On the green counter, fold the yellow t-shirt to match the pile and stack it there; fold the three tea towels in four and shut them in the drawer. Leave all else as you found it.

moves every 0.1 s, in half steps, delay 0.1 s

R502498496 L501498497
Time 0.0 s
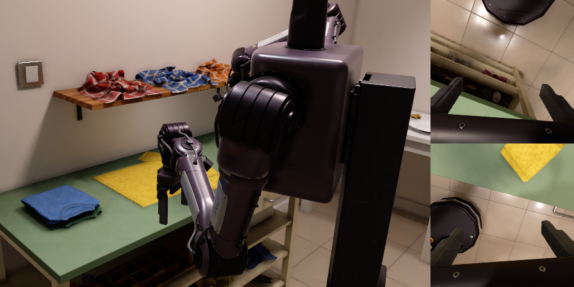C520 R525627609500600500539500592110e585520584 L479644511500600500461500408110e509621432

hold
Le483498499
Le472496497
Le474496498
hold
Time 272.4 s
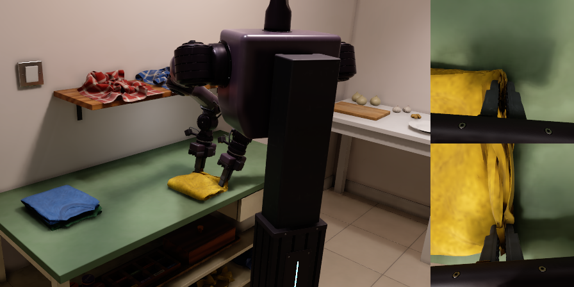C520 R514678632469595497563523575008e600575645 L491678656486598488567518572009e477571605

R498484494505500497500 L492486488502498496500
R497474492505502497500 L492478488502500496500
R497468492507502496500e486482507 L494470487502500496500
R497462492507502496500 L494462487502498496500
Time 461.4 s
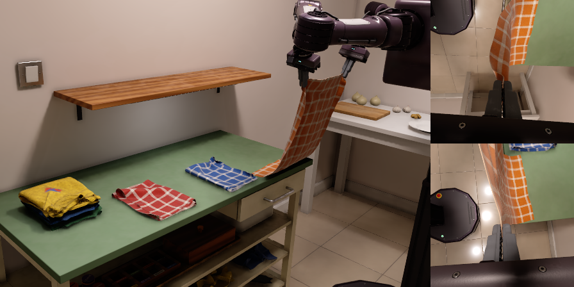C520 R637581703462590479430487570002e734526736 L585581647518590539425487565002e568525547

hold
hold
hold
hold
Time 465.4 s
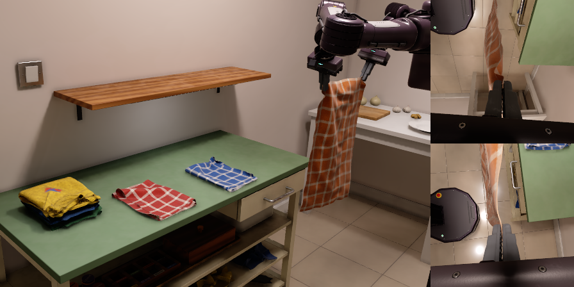C520 R653581689462590479430487570002e750526722 L601580634518590539425487565002e583525534

hold
hold
hold
R503498498
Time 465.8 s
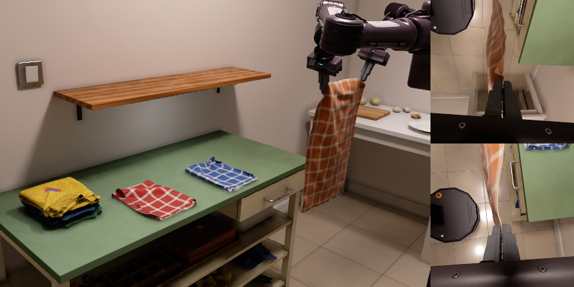C520 R653581689462590479430487570002e750526722 L601580634518590539425487565002e583525534

hold
hold
hold
hold
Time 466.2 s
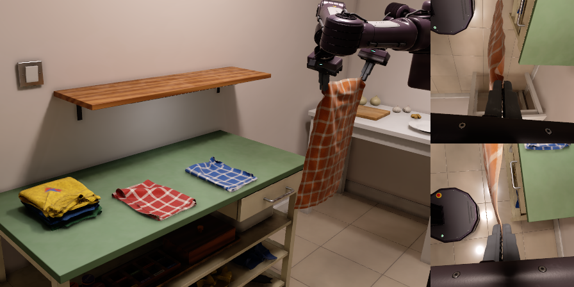C520 R653581689462590479430487570002e750526722 L601580634518590539425487565002e583525534

hold
hold
hold
hold
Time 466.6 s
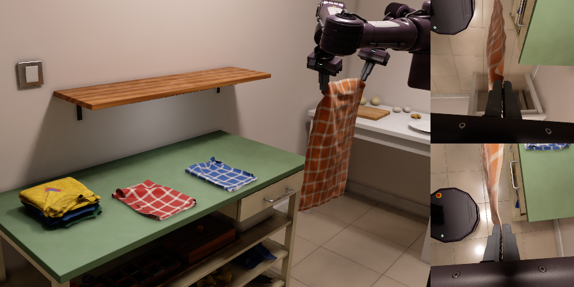C520 R653581689462590479430487570002e750526722 L601580634518590539425487565002e583525534

hold
hold
hold
hold
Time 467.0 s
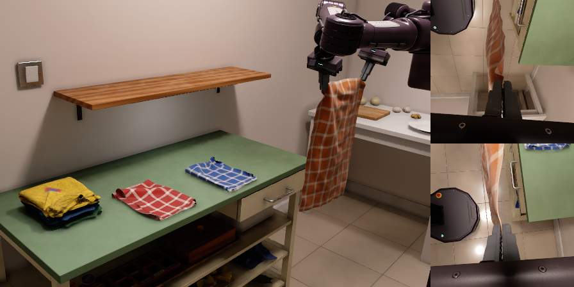C520 R653581689462590479430487570002e750526722 L601580634518590539425487565002e583525534

hold
hold
hold
hold
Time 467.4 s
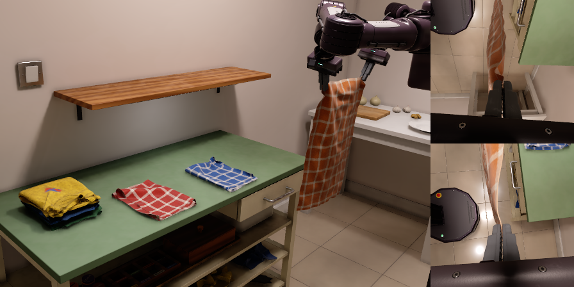C520 R653581689462590479430487570002e750526722 L601580634518590539425487565002e583525534

hold
hold
hold
hold
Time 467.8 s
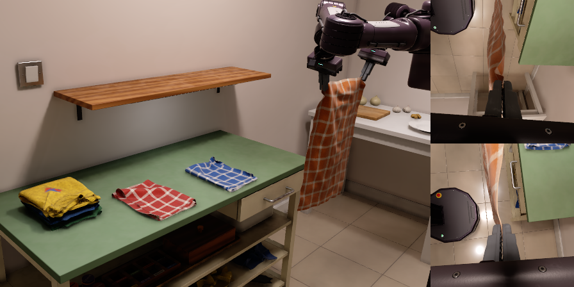C520 R653581689462590479430487570002e750526722 L601580634518590539425487565002e583525534

hold
hold
hold
hold
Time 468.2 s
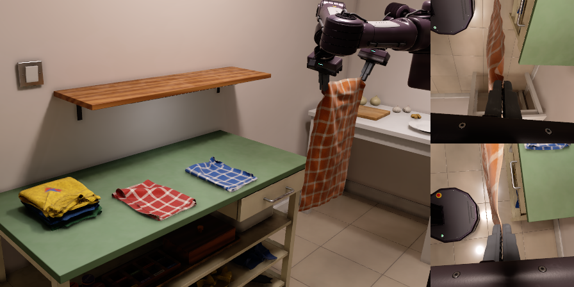C520 R653581689462590479430487570002e750526722 L601580634518590539425487565002e583525534

hold
hold
hold
hold
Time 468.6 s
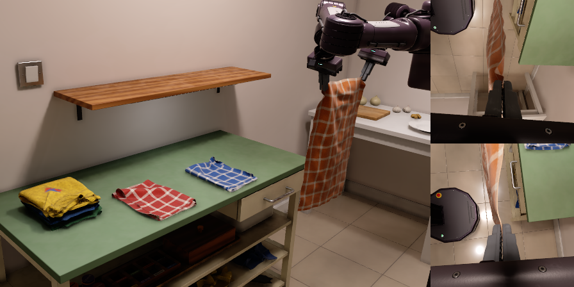C520 R653581689462590479430487570002e750526722 L601580634518590539425487565002e583525534

hold
hold
R493500507506502501500 L490500507499498506500
R479500516510502501500 L477500515499498510500
R462500530512502500500 L461502528500498512500
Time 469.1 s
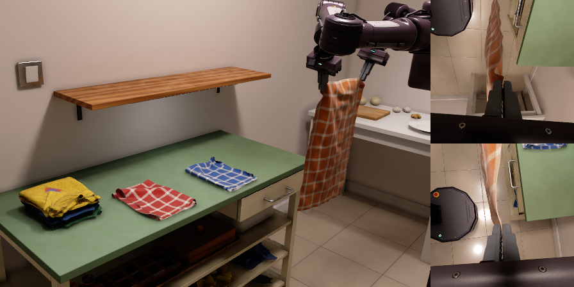C520 R651581690462591482430484570002e749526722 L599580635515591539425485565002e582525535

R445502541514502500500e442486514 L446504538500498514500
R433504551514502500500 L434504548499498513500
R426502558513502501500e432474509 L426504556499496513500e480490556
R423504561513502501500e430472506 L423506558500496514500e484484559
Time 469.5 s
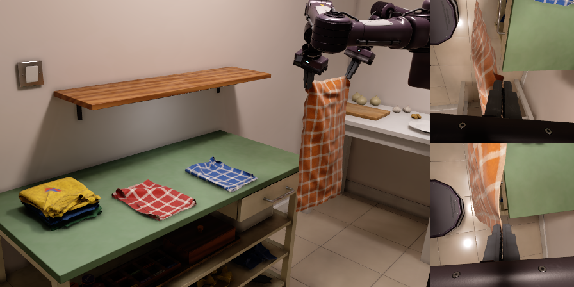C520 R638582700462592491431478569002e737524725 L586582645507592538426479564002e578524544

R422500563514504500500 L421502562500498514500
R428502562514504500500 L424502559500498514500
R431504559514502503500 L432504557502498513500
R438508558515502505500 L437508553504496517500
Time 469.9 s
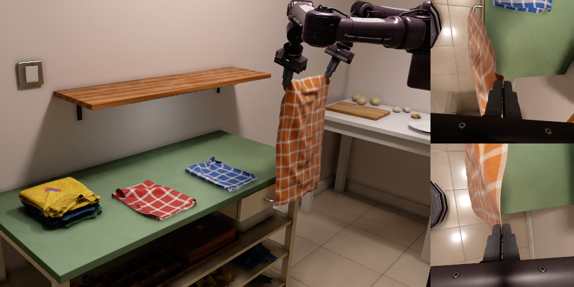C520 R621583714462593501432472568002e722520726 L569583658497593538427472563002e575522557

R443512555514504507500 L440512551507496517500
R444516553515504509500 L443516552507496517500
R447522554517502508500 L443520552507496517500
R447524554517502508500 L443522552507498517500
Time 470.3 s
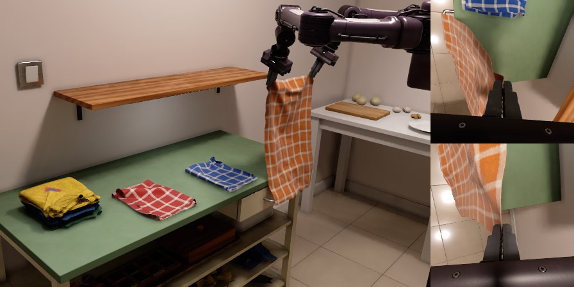C520 R607586727458590512435461565002e711521725 L555587670485590540430461560002e574523567

R444522553517504511500 L443522552508498516500
R446516552517504511500 L445514551509496518500
R449510550515504509500 L447508547508496519500
R450502547515502509500 L450502547508496516500
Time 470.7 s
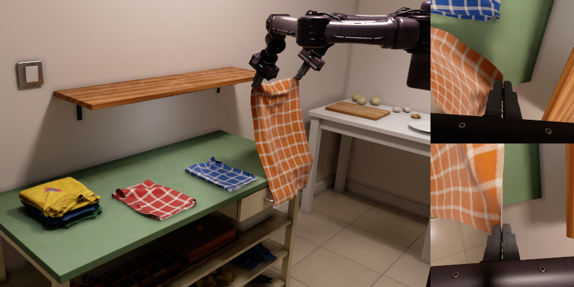C520 R595591739454586523439450562002e703523723 L542591682473586544434450556002e575526576

R450500547515502509500 L450498547509498513500
R450498547513502508500 L450496547507498514500
R451496546513502508500 L450494547507498514500
R453496545513502508500 L451494546507498514500
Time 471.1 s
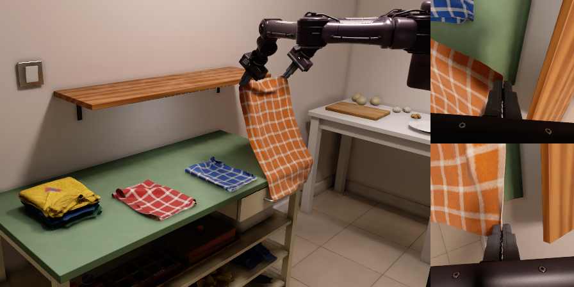C520 R583591750450580532443441557002e694525719 L530592693464580548439441553002e576528586

R456496543513504508500 L455496541509498513500
R462496537513504508500 L461494535509498513500
R468496531513502508500 L465494530507498514500
R473494528510502508500 L472492526505498511500
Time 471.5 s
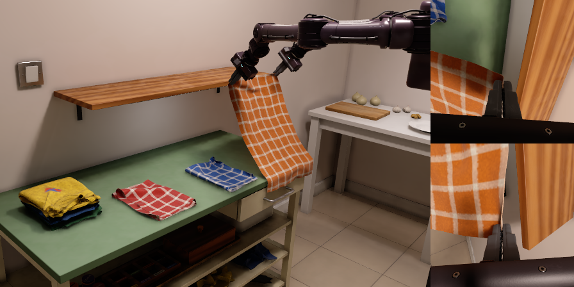C520 R573591760446574541447433552002e685527714 L520591702456574551444433549002e579529596

R478492524509502506500 L477492523505498508500
R483490518508500504500 L483490518504498507500
R489492509505500504500 L489492512504498507500
R498494504504500502500 L496492505
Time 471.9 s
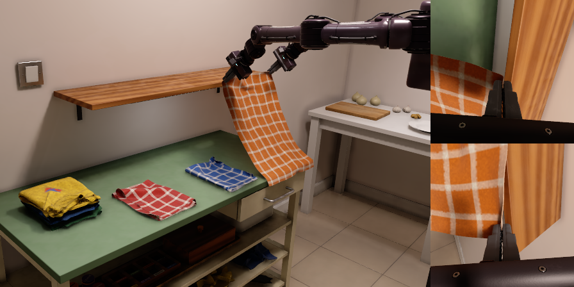C520 R567590765444569545450428549002e678528709 L514590708451569553447428546002e583530603

hold
hold
hold
hold
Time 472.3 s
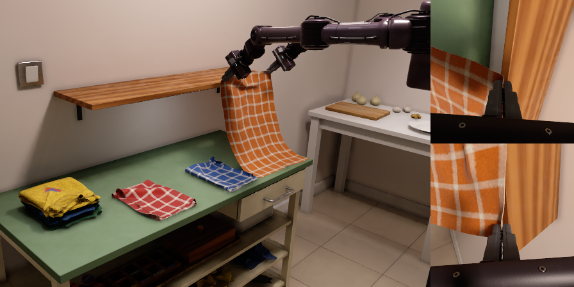C520 R567590766443568546451427548002e678529709 L513590708450568553448427545002e583530604

hold
R506498494 L507498496
R507498493 L507498493
R508498495
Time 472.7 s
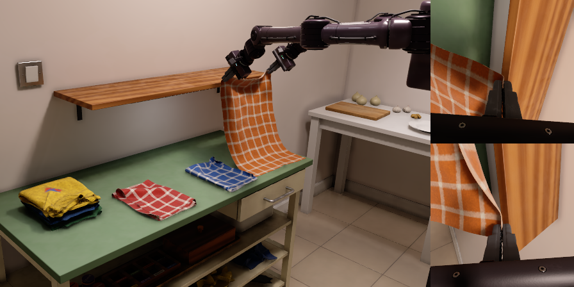C520 R567590765444569546451427548002e678529709 L514590708450568553448427545002e583530603

hold
L505498497
hold
hold
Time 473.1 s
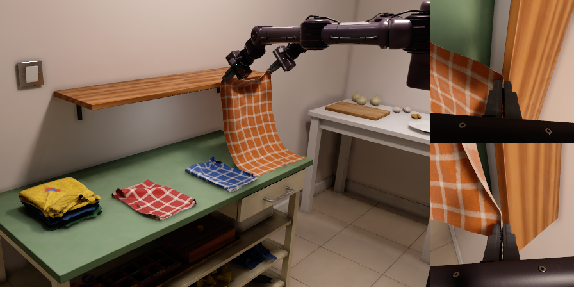C520 R567590765443569546451427548002e678529709 L514590708450568553448427545002e583530603

hold
hold
hold
hold
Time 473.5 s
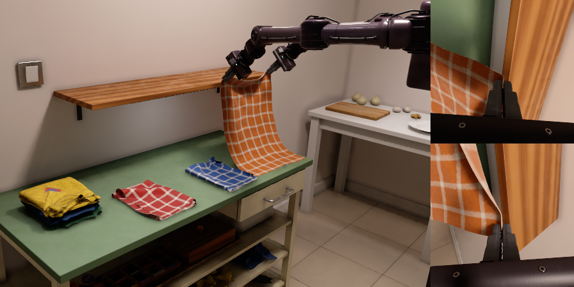C520 R567590765444569546451427548002e678529709 L514590708450568553448427545002e583530603

hold
hold
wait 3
R507508496500502500500 L502508496498502501500
R508522495500504500500 L502522496498504501500
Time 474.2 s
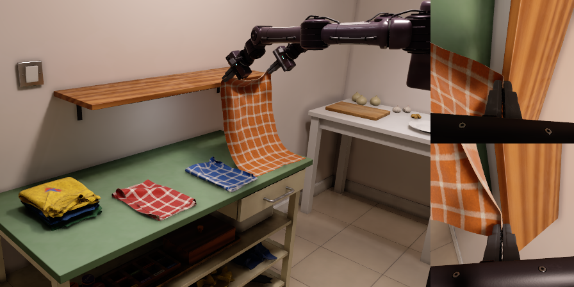C520 R567590765444569546451427548002e678529709 L514590708450568553448427545002e583530603

R507542493500506500500 L501542497
R507556493499506498500 L498556497498504501500
R508568490499504498500 L497568495497504499500
R509570489502504499500 L498570494497502499500
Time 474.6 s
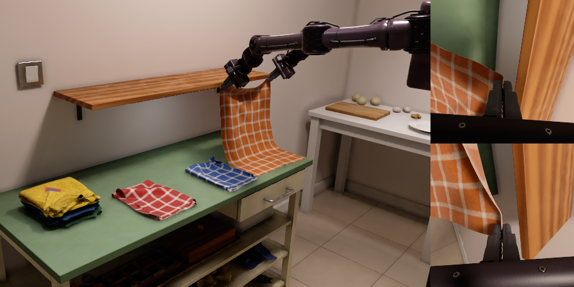C520 R568601764446570548452428551002e676533707 L512601708452569553450428548002e585535606

R509550489 L503552493498502501500
R510526493500502500500 L507526493
R512516492 L507518488e538516540
R509516489500502500500 L507520486e541520540
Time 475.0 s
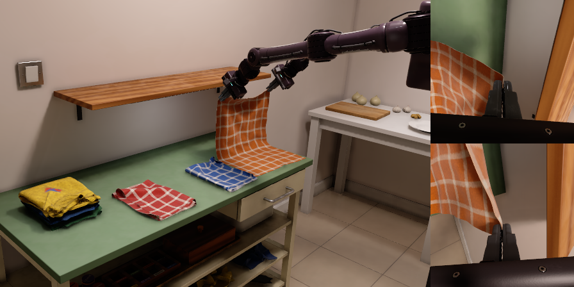C520 R568611763448570549452429551002e674540703 L511612708453570553450429549002e592541614

R509516492 L507506493e537522531
R508518495 L507508493501500502500e523526513
R510520493499502498500 L509512492500502500500e512526500
R515532486 L518534481497502499500e499518491
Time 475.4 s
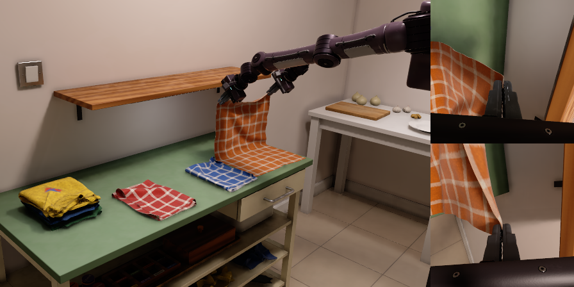C520 R569616763448570549452429552002e673542701 L511615708452570553450428549002e599545620

R522550476499500498500 L525554469494500499500e496516486
R533562471499500496500 L529564460496498498500e482504480
R537560466499500496500 L536560457496500498500e469490470
R541554464498502497500e517518508 L540552452496500501500e462488460
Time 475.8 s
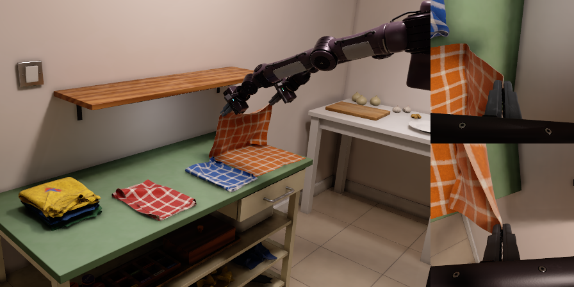C520 R573628758451572549451431553002e674547700 L515628704454572551449431552002e597547617

R544550457 L546550450496500501500e467498457
R547546452499500498500 L551548450496500498500e473506455
R552546449498500497500 L554546448e474514450
R552544449 L556544447e478520448
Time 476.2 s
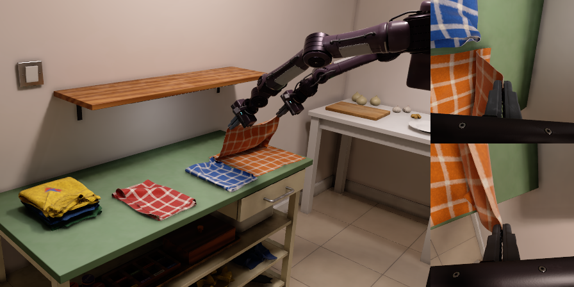C520 R582639749452574548450432554002e681550706 L524639694454574549449433553002e587543606

R551544447501500497500 L554544448497500499500e486522454
R548544449501500497500 L549544451
R546546453499500498500 L546546453497500499500
R544552457499500498500 L544552454
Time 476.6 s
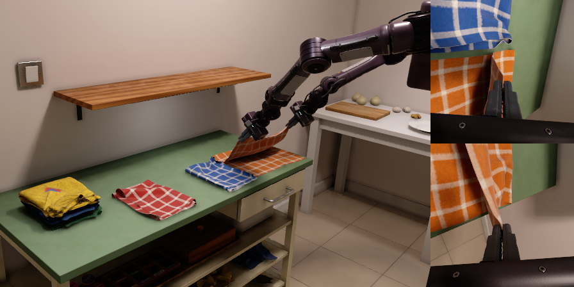C520 R593650738454575548448434554002e689553710 L535650682454575548448434554002e582546594

R542558458499500498500 L544558457499500498500
R540562459 L540562459
R537560461e497528481 L537560461499500498500
R530550469499500498500 L530550469e515540490
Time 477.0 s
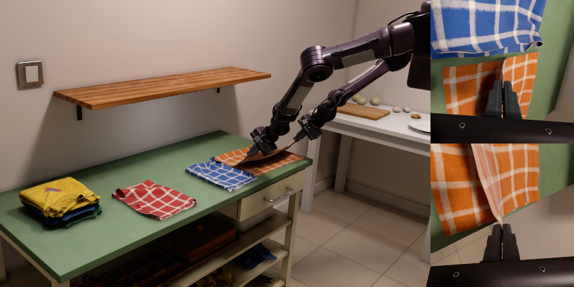C520 R601663729455576547448435555002e693560708 L543663673455576547448435555002e583552590

R522534478 L522536478
R513520487 L512518485
hold
hold
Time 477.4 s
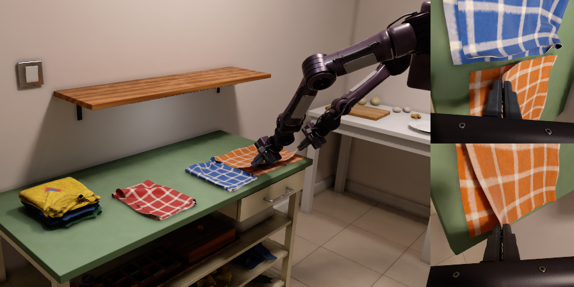C520 R605670725455576547447435555002e692563706 L547670669455576547447435555002e585558587

L503498501
hold
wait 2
R501496502 L500496500
hold
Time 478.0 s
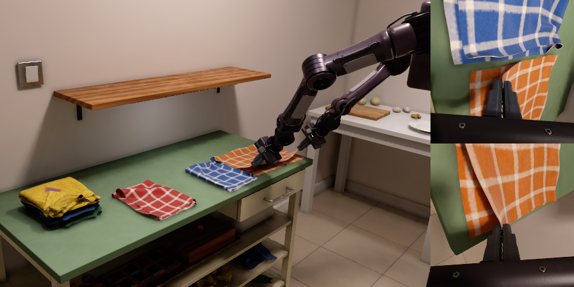C520 R605670725455576547447435555002e692563706 L547670669455576547447435555002e585558587

hold
hold
L502498499
R503504498 L504504495
R506510494 L507512493
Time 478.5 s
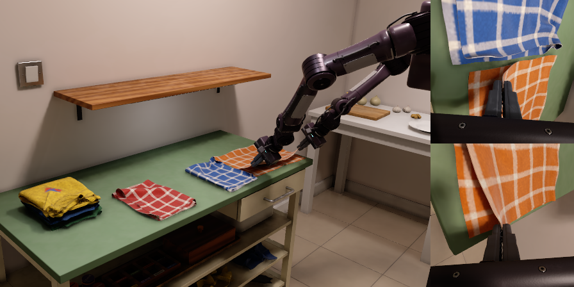C520 R604670725455576547447435555002e692563706 L547670670455576547447435555002e585558587

R508518490 L509518489
R509522489 L511520488
R508520490 L509518489
R506514491498500501510 L506514491500500500510
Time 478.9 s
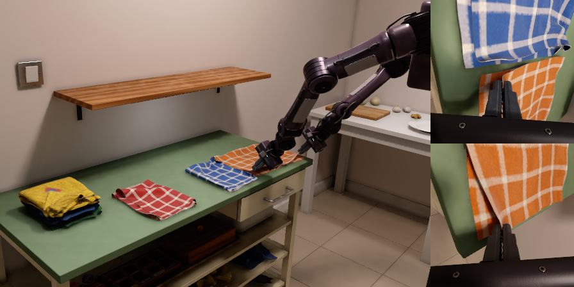C520 R606675723456576547447435555002e692566704 L548674667455576547447435555002e586560587

R504506495498500501506 L504506495500500500506
R503500498500500500510 L503500498498500501509
hold
hold
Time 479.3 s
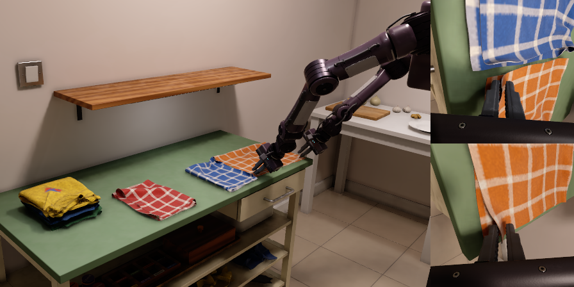C520 R606676723455576547447436556012e692567703 L549676667455576546447435555010e587562588

R503498501
R503498501500500500506 L504498499500500500506
hold
hold
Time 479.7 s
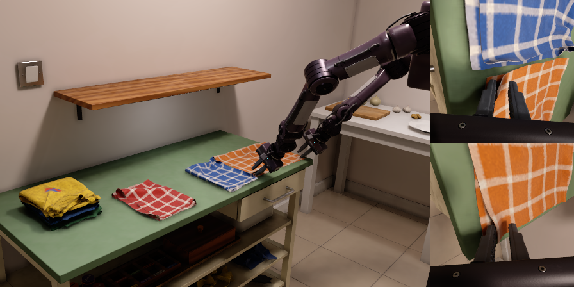C520 R606676723455576547447436556018e692567703 L549676667455576546447436555017e587562588

hold
R506496494 L506496494
R511496488 L509496489
R520494482 L515494483
R523492477 L521492477
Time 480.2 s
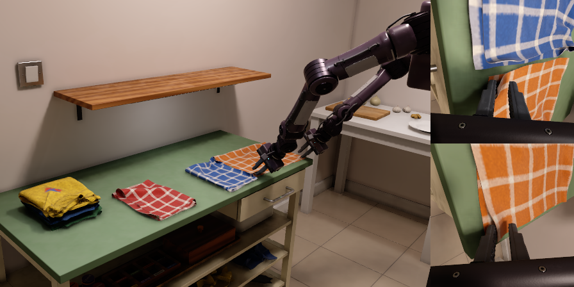C520 R607676722456577546447436556018e692567703 L550676666455576546447436555017e586561587

R524490475 L524488475
R525488476 L523486477
R523478477 L525478479
R525466479e514480522 L526468478500500500503e486484464
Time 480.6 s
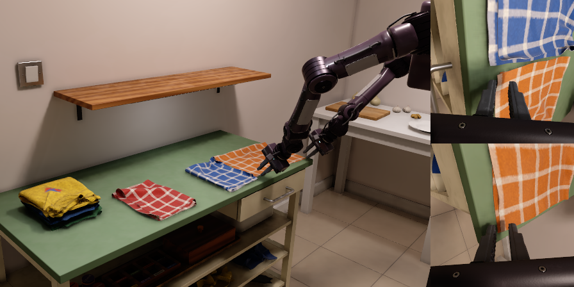C520 R612674716455577547447436556018e696565707 L554674661455576546447436555017e584559582

R525456479e516474525 L526456478
R525452479500500500503 L523450477
R520456482 L520456482
R512468490 L516468487
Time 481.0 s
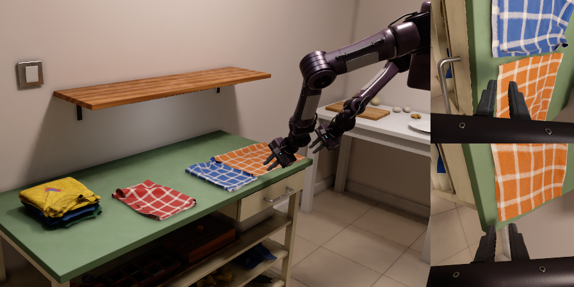C520 R617665712455576547447436556018e701560712 L560665656455576546447436555017e580553573

R507484496 L508482495
R503496498
hold
hold
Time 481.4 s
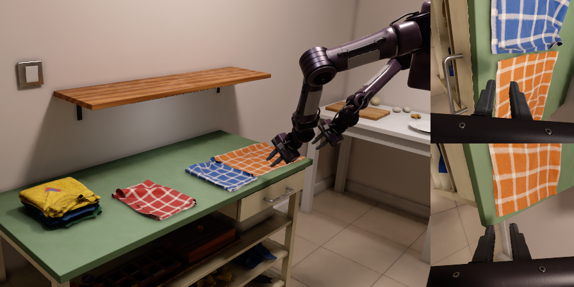C520 R619661710455576547447436556021e703558714 L561661654455577546447436555020e579551570

hold
hold
hold
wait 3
R503500491490510499503 L504498499490510499503
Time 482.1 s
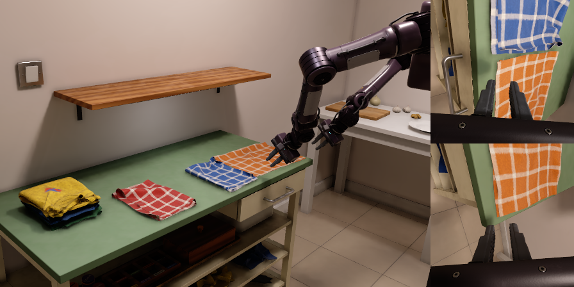C520 R619661710456576547447436556021e703559714 L561661655455577546447436555020e579551570

R504502481482520498505 L507500500480520499505
R505502468478524495500 L507500503477524498500
R505502453478526495508 L509502503477524498500
R505502442478526495500 L511500505478524500500
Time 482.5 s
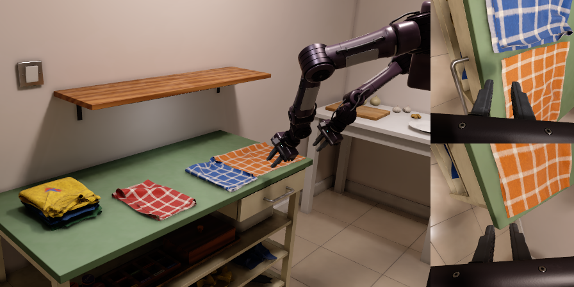C520 R619662705464583542455445571021e705563712 L562661655462583541456445571025e578549572

R504502430478524495504 L512500504478524500505
R503500421478524495500e482538462 L511500505477522498500
R503500417478524495503 L514500507477522498500
R501500413480524494500 L513500508476524499500
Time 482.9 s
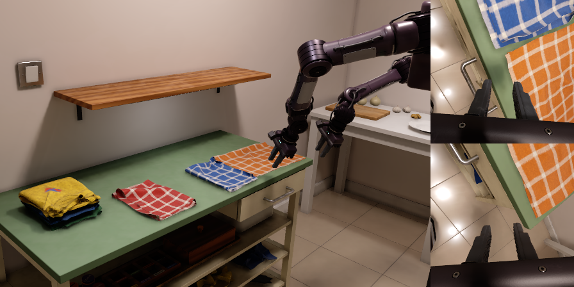C520 R620662689474591533469460586034e704572705 L565662656469589533470458586030e578546578

R502502412480524494503 L514500507476524499505e508490552
R501500411479524497500 L513498508478522500500e510490551
R503500414479524497503 L513500508478522500500
R504500418478524495500 L513498508477524498500
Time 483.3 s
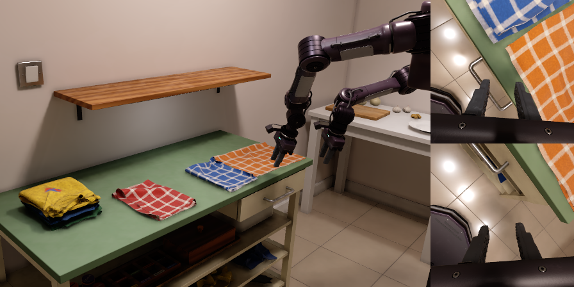C520 R619663670482596521485476596040e701581694 L567662658475594522486474596035e579544588

R502500427478524495503 L511498505476524499505
R501500437478524495500 L509500503477522501500
R503500446478524495503 L509500503478522500500e521514539
R502498460478524495500 L507498500477522498500e521514536
